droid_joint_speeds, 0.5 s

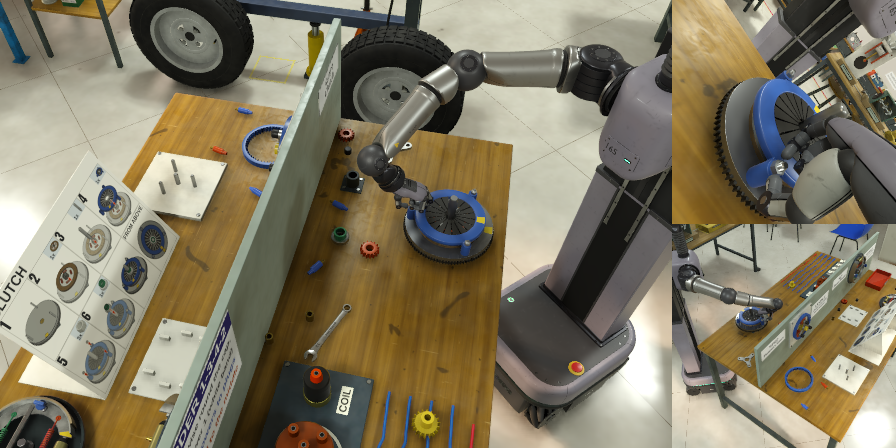R joints 92 42 58 58 137 93 42, 474 -248 75, -3 3 -100, -80 59 4, 12, tips 14 22 90, 15 56 91, 6 37 59, -8 34 53. Torso joints 798. Base. Camera 1164 490 1244, -34 -53 -78, -84 54 0

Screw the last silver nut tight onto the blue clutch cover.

[0.17, -0.18, -0.16, 0.47, -0.83, 0.10, -1.14, 0.85, 0.000, 0.000, 0.000, 0.000, 0.000, 0.000, 0.000, 0.000, 0.002, 0.000, -0.002, 0.002, -0.002, 0.000, 0.000, 0.000]
